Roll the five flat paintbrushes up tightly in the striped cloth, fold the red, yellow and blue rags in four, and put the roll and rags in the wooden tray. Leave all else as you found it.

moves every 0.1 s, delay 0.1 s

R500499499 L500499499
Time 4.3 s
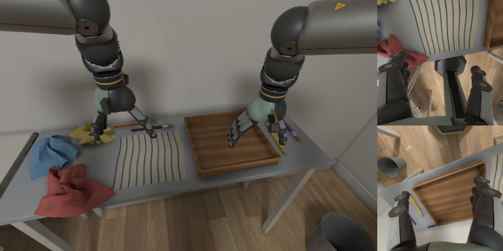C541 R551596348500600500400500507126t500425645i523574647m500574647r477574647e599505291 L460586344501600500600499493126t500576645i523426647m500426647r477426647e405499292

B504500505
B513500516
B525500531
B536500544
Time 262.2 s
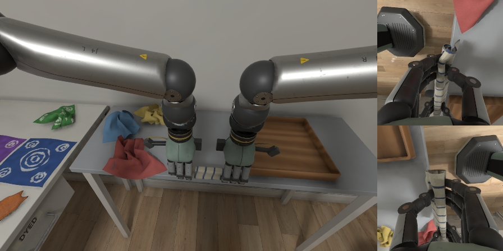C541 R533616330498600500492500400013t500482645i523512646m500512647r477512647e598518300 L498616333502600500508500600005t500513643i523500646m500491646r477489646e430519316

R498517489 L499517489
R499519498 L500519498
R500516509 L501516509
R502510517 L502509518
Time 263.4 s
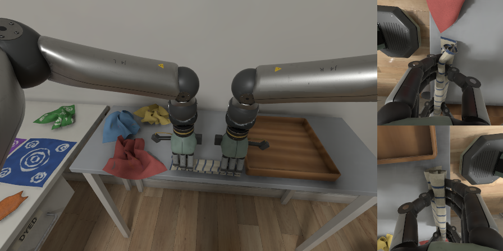C541 R535626347498600500492500400012t500482645i523512646m500512647r477512647e593525306 L500626350502600499508500600005t500513643i523500646m500491646r477489646e436526320

R502500523t500507498e490509507 L503500523501500500500
R502500523e488506506 L503501523
R502500521e486504506 L502500521
R501500519500500500500 L502500519
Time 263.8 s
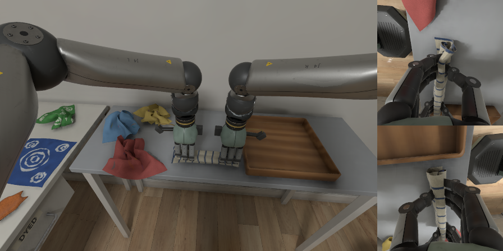C541 R535627358498600500492500400010t500484644i523511646m500511646r477511646e588528308 L500626361502600500508500600005t500513643i523500646m500491646r477489646e441527321

R501500515 L502500515
R501500512 L501500512
R501499508 L501499508
R500499504 L500499504
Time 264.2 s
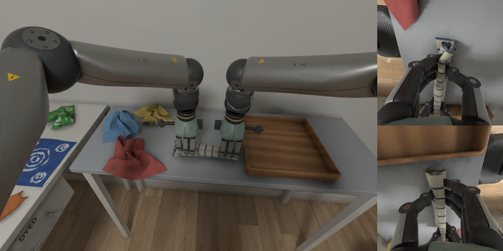C541 R536627364498600500492500400010t500484644i523511646m500511646r477511646e584529310 L501627367502600500508500600005t500513643i523501646m500491646r477489646e445529321

L500499501
hold
hold
hold
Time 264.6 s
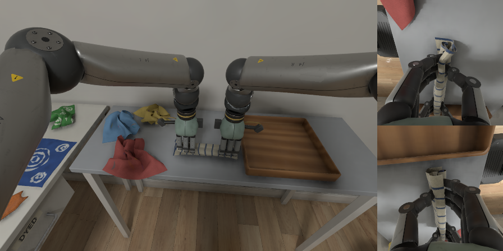C541 R536627365498600500492500400010t500484644i523511646m500511646r477511646e583529310 L501627368502600500508500600005t500513643i523501646m500491646r477489646e446529321

Rt500507497
hold
hold
hold
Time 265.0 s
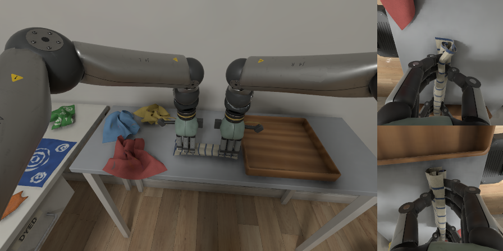C541 R536627365498600500492500400010t500484644i523511646m500511646r477511646e583529310 L501627368502600500508500600005t500513643i523501646m500491646r477489646e446529321

hold
hold
hold
hold
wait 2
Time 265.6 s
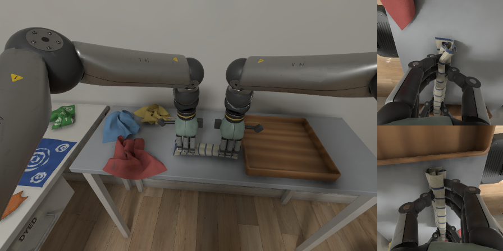C541 R536627365498600500492500400010t500484644i523511646m500511646r477511646e583529310 L501627368502600500508500600005t500513643i523501646m500491646r477489646e446529321

hold
hold
hold
hold
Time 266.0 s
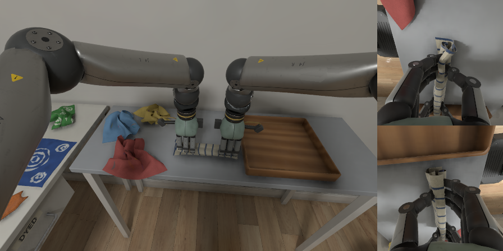C541 R536627365498600500492500400010t500484644i523511646m500511646r477511646e583529310 L501627368502600500508500600005t500513643i523501646m500491646r477489646e446529321

hold
hold
hold
hold
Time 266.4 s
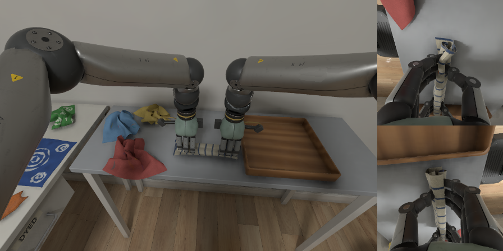C541 R536627365498600500492500400010t500484644i523511646m500511646r477511646e583529310 L501627368502600500508500600005t500513643i523501646m500491646r477489646e446529321

hold
hold
hold
hold
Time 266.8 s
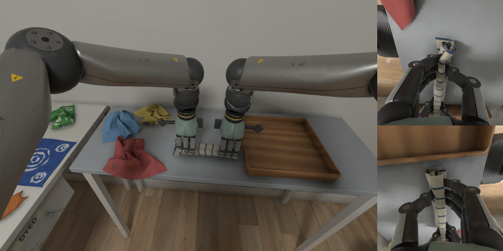C541 R536627365498600500492500400010t500484644i523511646m500511646r477511646e583529310 L501627368502600500508500600005t500513643i523501646m500491646r477489646e446529321

hold
hold
hold
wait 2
B502500500
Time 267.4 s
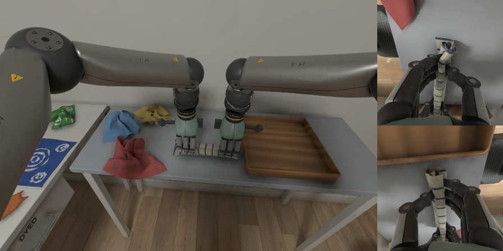C541 R536627365498600500492500400010t500484644i523511646m500511646r477511646e583529310 L501627368502600500508500600005t500513643i523501646m500491646r477489646e446529321

B503500500
B505500500
B506500500
B508500500
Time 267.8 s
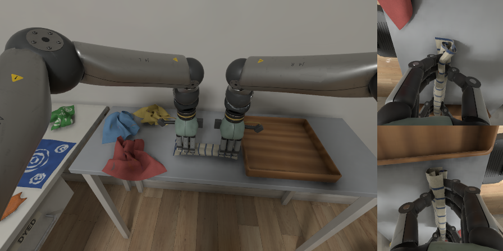C541 R536627365498600500492500400009t500484644i523511646m500511646r477511646e583529310 L501627368502600500508500600005t500513643i523501646m500491646r477489646e446529321

B509500500
B509500500
B510500500
B510500500
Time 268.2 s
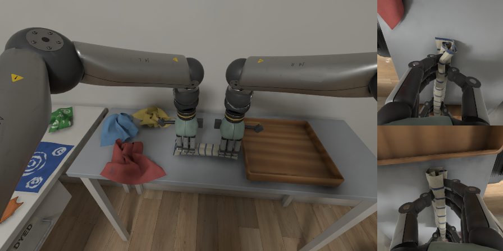C541 R536627365498600500492500400009t500484644i523511646m500511646r477511646e583529309 L501627368502600500508500600005t500513643i523501646m500491646r477489646e446529321

B510500500
B510500500
B510500500
B509500500
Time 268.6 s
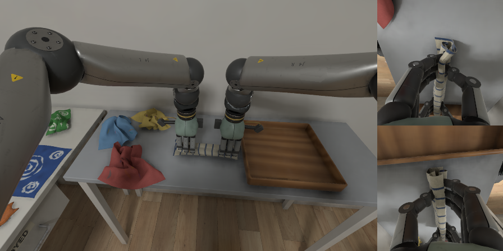C541 R536627365498600500492500400009t500484644i523511646m500511646r477511646e583529310 L501627368502600500508500600005t500513643i523501646m500491646r477489646e446529321

B508500500
B507500500
B506500500
B505500500
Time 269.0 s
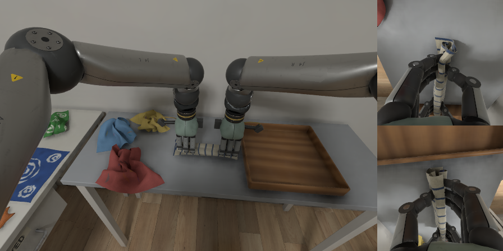C541 R536627365498600500492500400009t500484644i523511646m500511646r477511646e583529310 L501627368502600500508500600005t500513643i523501646m500491646r477489646e446529321

hold
hold
B501500500
B502500500
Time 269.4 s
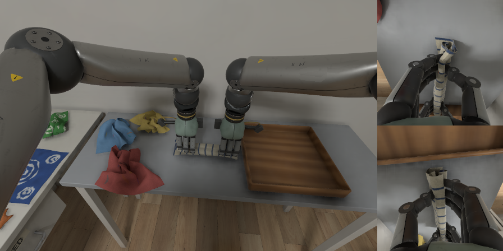C541 R536627365498600500492500400009t500484644i523511646m500511646r477511646e583529310 L501627368502600500508500600005t500513643i523501646m500491646r477489646e446529321

B504500500
B505500500
B507500499
B508500499
